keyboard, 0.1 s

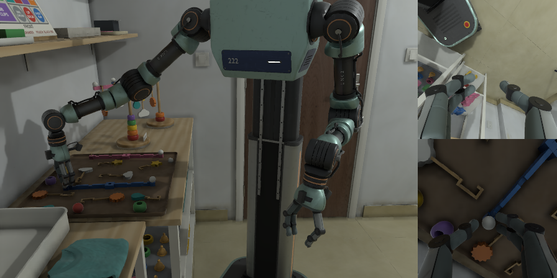R -545 532 1087, 0 100 0, 71 0 -70, 29, tips 0 -24 145, 12 22 146, -12 23 147. L 238 544 752, -20 97 -12, 52 0 -86, 42, tips 0 30 145, 12 -29 146, -12 -29 147. Base. Camera 1390, -1 33 94, 100 2 0

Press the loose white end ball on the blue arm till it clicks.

R> r4
